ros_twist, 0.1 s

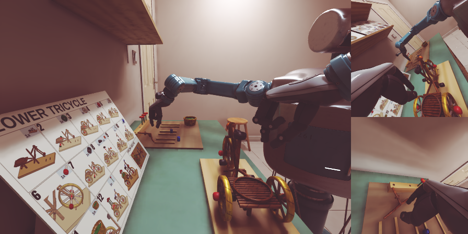R 444 -592 885, 13 1 -99, -6 -100 -2, 13, tips 15 28 124, 15 67 125, 7 44 74. L 577 -65 996, 0 -26 -97, 26 93 -25, 0, tips 15 -37 124, 16 -57 126, 6 -44 74. Base. Camera 923 10 1121, -69 -67 -25, -69 72 -1

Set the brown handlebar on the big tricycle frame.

right_twist: {linear: {x: -0.002, y: -0.046, z: 0.009}, angular: {x: -0.14, y: -0.36, z: -0.64}}
right_gripper: {position: 0.013}
right_thumb: {thumb_x: 0.000, thumb_y: 0.000, thumb_z: 0.000}
right_index: {index_x: 0.000, index_y: 0.000, index_z: 0.000}
right_middle: {middle_x: 0.000, middle_y: 0.000, middle_z: 0.000}
left_twist: {linear: {x: 0.000, y: 0.000, z: 0.000}, angular: {x: 0.00, y: 0.00, z: 0.00}}
left_gripper: {position: 0.000}
left_thumb: {thumb_x: 0.000, thumb_y: 0.000, thumb_z: 0.000}
left_index: {index_x: 0.000, index_y: 0.000, index_z: 0.000}
left_middle: {middle_x: 0.000, middle_y: 0.000, middle_z: 0.000}
cmd_vel: {linear: {x: 0.000, y: 0.000}, angular: {z: 0.00}}
